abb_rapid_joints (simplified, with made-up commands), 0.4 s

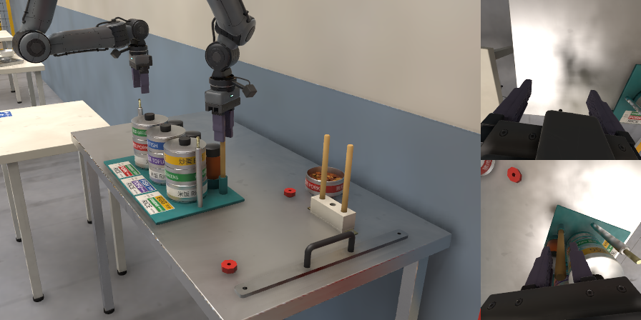R joints 62 71 -102 120 -59 -26 9, 295 -341 183, 0 0 -100, -83 -55 -1, 30. L joints -29 -5 10 128 4 -99 -15, 257 296 180, 0 0 -100, 0 -100 0, 94. Torso joints 681. Base. Camera -196 -1390 583, 42 82 -38, 89 -46 0
T_ROB_R: MoveAbsJ [62.5,71.2,-101.7,120.0,-59.5,-25.7,8.8], v10, fine, tool0;
T_ROB_R: g_MoveTo 30.2;
T_ROB_L: MoveAbsJ [-29.1,-4.7,9.6,128.3,4.1,-98.9,-14.7], v10, fine, tool0;
T_ROB_L: g_MoveTo 94.0;
Set_torso [681.0];
Set_base [0.0,0.0,0.0];

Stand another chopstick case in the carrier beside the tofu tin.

T_ROB_R: MoveAbsJ [66.3,75.9,-98.0,114.9,-63.2,-17.7,1.5], v200, fine, tool0;
Set_base [-0.2,0.1,0.0];
